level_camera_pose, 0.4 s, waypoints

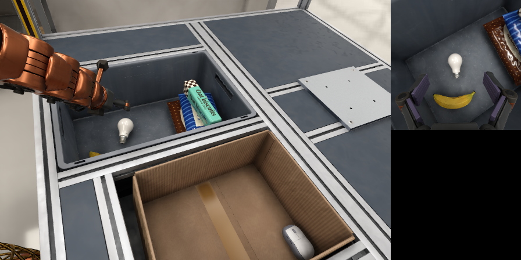R -213 573 582, 10 81 58, 99 -5 -10, 96. Camera 778, 7 75 66, 100 -9 0
R447643395510581558599495490096

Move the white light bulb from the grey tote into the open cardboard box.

R447669407517595528599485493096
